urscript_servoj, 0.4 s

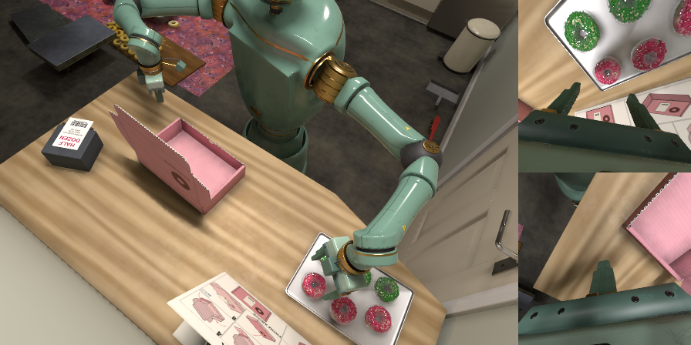R joints 99 42 -76 118 137 -127 149, 451 -159 106, -1 0 -100, 46 89 0, 0. L joints 129 86 -109 82 131 -101 -4, 482 576 110, 21 -13 -97, 52 86 0, 84. Torso joints 214. Base. Camera 766 557 873, -41 -33 -85, -73 68 8
servoj([1.7256, 0.7250, -1.3206, 2.0663, 2.3935, -2.2110, 2.5977]) # right
rq_move(255) # right
servoj([2.2483, 1.5010, -1.9096, 1.4285, 2.2791, -1.7685, -0.0709]) # left
rq_move(59) # left
set_torso([0.214])
set_base([0.000, 0.000, 0.0000])

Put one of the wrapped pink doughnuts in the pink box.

servoj([2.1540, 1.5118, -1.9391, 1.4363, 2.2198, -1.6065, -0.1613]) # left
set_base([0.000, 0.000, -0.0004])
